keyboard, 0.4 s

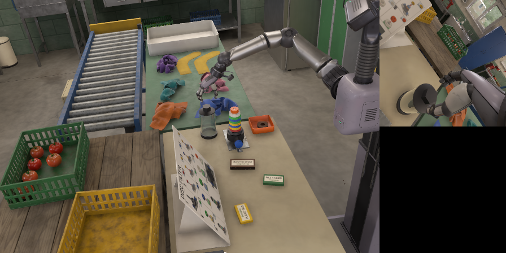R -1 877 1515, 1 100 0, -98 1 -21, 55, tips 12 5 105, 20 73 105, 5 73 105, -8 34 55. Base. Camera 1093, -6 56 83, 99 10 0

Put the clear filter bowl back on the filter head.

> a5 w3 q8
